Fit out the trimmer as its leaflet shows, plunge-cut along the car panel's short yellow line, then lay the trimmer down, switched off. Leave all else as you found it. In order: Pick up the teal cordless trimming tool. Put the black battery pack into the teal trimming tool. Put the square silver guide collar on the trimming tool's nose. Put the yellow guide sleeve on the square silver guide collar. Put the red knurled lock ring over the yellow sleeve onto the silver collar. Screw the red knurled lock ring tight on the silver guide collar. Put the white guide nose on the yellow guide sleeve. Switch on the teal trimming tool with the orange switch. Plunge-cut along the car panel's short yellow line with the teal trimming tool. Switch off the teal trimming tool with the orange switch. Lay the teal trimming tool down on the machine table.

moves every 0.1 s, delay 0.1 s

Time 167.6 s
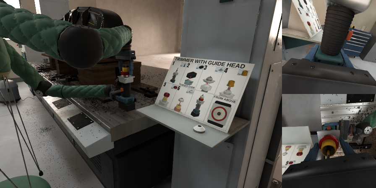C517 R476544501501600499413501549067e453499378 L480580496563500422422500437064e319581559

R498497500500490500500
hold
R498498500500500500460
R498498500500500500460
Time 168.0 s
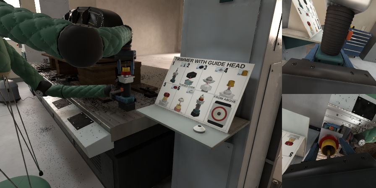C517 R476544501501600500406501533067e453498378 L480580496563500422422500437064e319581559

R498498500500500500460
R498498500500500500460
R498498500500500500490
R498498500500500500490
R498498500500506500490
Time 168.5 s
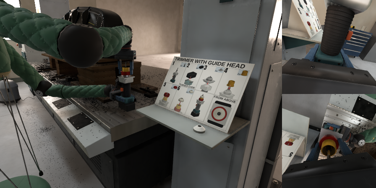C517 R476544501501600500406501533057e453499378 L480580496563500422422500437064e319581559

R498498500500526500500
R499498500500545499500
R499498500500554499500
R498498500500555499500
